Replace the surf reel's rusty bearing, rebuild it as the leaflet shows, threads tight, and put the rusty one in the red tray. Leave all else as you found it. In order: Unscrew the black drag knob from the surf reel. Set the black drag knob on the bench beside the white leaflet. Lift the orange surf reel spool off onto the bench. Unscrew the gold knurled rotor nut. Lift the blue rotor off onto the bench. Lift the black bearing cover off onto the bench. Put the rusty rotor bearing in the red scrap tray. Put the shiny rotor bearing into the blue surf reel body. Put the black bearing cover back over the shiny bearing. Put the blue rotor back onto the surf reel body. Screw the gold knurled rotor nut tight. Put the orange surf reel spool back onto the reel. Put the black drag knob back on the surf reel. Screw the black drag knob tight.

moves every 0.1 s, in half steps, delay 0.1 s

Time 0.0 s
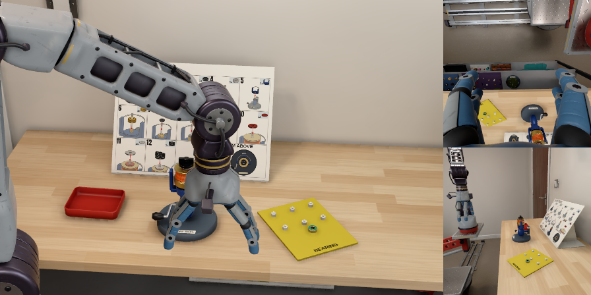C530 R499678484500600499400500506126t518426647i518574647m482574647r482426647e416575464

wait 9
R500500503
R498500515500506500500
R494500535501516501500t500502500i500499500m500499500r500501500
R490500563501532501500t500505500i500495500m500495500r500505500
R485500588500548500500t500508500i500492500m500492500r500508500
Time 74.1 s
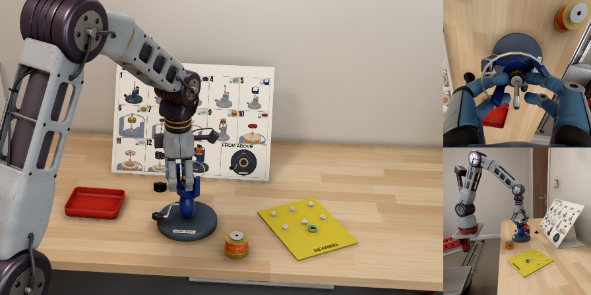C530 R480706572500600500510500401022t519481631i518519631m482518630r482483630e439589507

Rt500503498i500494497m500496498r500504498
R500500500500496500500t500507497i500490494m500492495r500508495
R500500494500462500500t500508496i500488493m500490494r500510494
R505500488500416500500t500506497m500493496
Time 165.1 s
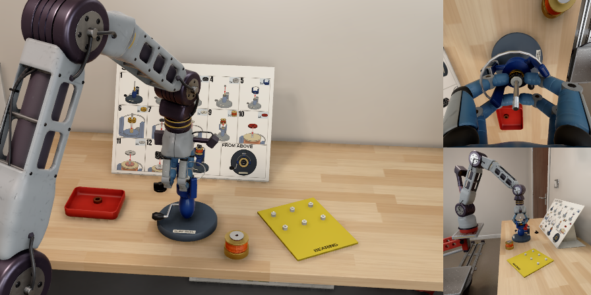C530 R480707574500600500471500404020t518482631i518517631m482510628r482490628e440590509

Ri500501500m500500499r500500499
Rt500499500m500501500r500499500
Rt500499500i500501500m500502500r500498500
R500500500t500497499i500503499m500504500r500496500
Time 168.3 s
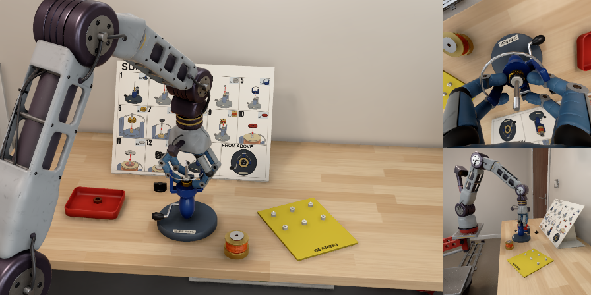C530 R485707577500600500402500518030t518477631i518523631m482522631r482478631e442592511

R480500496503378500500t500505500i500495500m500496500r500505500
R483500493501382499500t500505500m500495500
R489498494500420500500t500504500i500495500m500495500r500505500
R497500497500466500500t500498500i500495500m500495500r500505500
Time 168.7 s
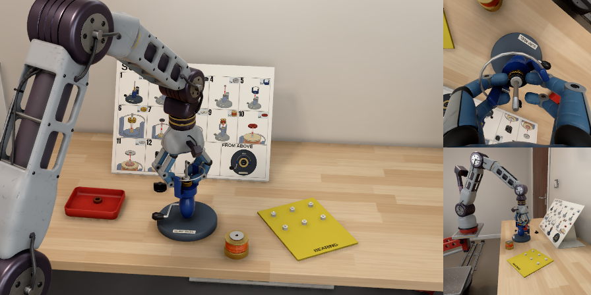C530 R482707576500600500417500444023t518480631i518519631m482519631r482481631e441591510

Rt500501498i500496498m500497498r500503498
R500500500t500504497i500492496m500494496r500507496
R501500501500504500500t500508496i500488493m500491494r500510494
R506500503500540500500
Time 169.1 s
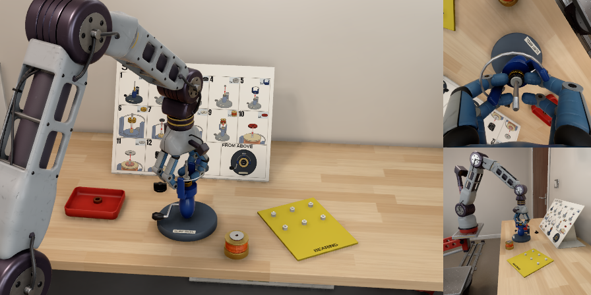C530 R481707576500600500426500433020t518481630i518517630m482513628r482488628e440591510

R512500508499588501500t500509497i500486494m500493498r500507498
R517500507499614501500m500495500
R518500502500620500500t500509496
R520500498500620500500m500497499
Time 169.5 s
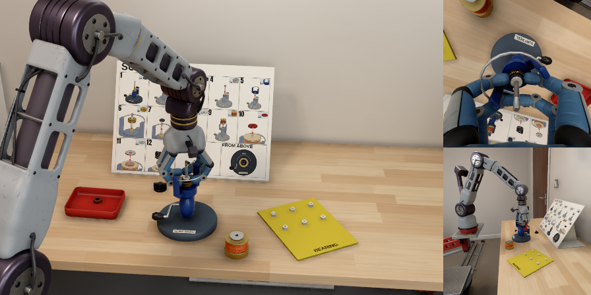C530 R483707577500600500402500479019t518482630i518517630m482507626r482494626e442592511

R519500494499620501500t500507497i500489495m500499500r500501500
R516500491499620501500t500505498i500491496m500502501r500499501
R513502488500620500500t500504499i500493497m500503502r500497502
R511502485500620500500t500503499i500494498m500504502r500496502
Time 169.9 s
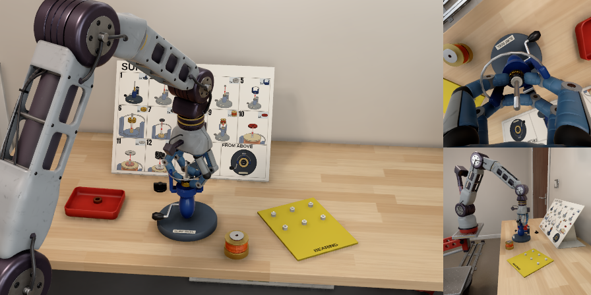C530 R488707576500600500429500571019t518482631i518517631m482508627r482493628e444592511

R508500482499622501500i500495498m500504502r500496502
R504500480499622501500t500502499i500496498m500504501r500496501
R500502482500620500500i500494498m500502501r500498501
R495502483500620500500t500503498i500492496m500499499r500501499
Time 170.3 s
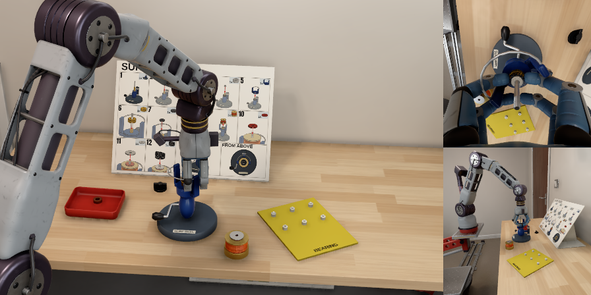C530 R489707572500600500500500600020t518482631i518518631m482511629r482489629e444591509

R491500484499620501500t500506497i500489495m500495497r500505497
R488500487499620501500t500508497i500487494m500493496r500507496
R485500489499620501500i500486494m500494497r500507497
R482500492499622501500t500508496i500487494r500503498
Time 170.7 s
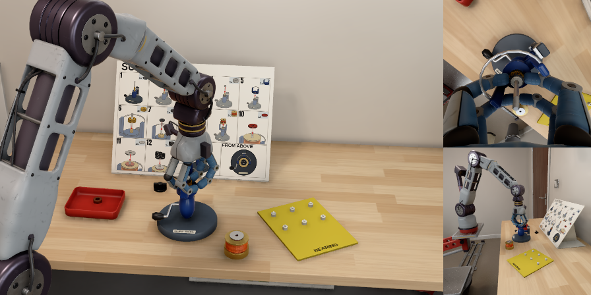C530 R487707569500600500577500563019t518482631i518517631m482508627r482492627e443590507

R480500496500622500500t500507496i500489495m500499500r500501500
R482500500499620499500t500506497i500490496m500501501r500499501
R483500505499620501500t500505498i500491497m500502502r500498502
R484502509499620501500t500504498i500493497m500503502r500497502
